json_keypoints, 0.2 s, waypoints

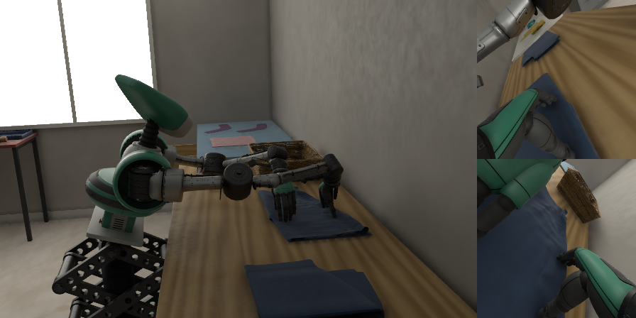R 755 -134 801, 18 -4 -98, 9 100 -2, 96, tips 15 -12 123, 21 106 124, 4 106 126, -13 107 122, -28 104 102. L 571 -115 806, 0 0 -100, 12 99 0, 96, tips 15 12 123, 21 -104 125, 4 -106 126, -13 -107 122, -28 -105 102. Base. Camera 145 -1603 1393, 18 95 -24, 98 -20 -4
{"right": {"points": [733.4, -129.3, 919.2, 749.8, -191.6, 802.5, 760.8, -76.2, 800.1], "thumb": [14.7, -11.7, 123.0], "index": [21.1, 105.6, 124.2], "middle": [3.6, 105.9, 125.6], "ring": [-12.8, 106.6, 122.0], "little": [-28.0, 104.3, 102.3]}, "left": {"points": [570.6, -115.0, 925.8, 577.2, -56.9, 806.0, 563.8, -172.1, 805.6], "thumb": [15.0, 12.3, 122.9], "index": [21.3, -104.2, 124.8], "middle": [3.7, -106.1, 125.6], "ring": [-12.7, -106.9, 121.8], "little": [-28.2, -104.7, 102.0]}, "base": [0.0, 0.0, 0.000]}

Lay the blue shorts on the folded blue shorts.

{"right": {"points": [733.7, -129.3, 915.6, 750.1, -191.7, 798.9, 761.2, -76.2, 796.5], "thumb": [14.7, -11.3, 123.7], "index": [21.0, 105.6, 123.7], "middle": [3.7, 106.0, 125.6], "little": [-28.4, 104.5, 101.9]}, "left": {"points": [570.2, -115.6, 922.3, 576.8, -57.5, 802.5, 563.3, -172.7, 802.1], "thumb": [15.0, 12.0, 123.5], "index": [21.3, -105.7, 124.6], "middle": [3.8, -105.4, 125.5], "ring": [-12.6, -106.2, 121.8], "little": [-28.0, -104.1, 101.8]}, "base": [0.0, -0.2, 0.000]}
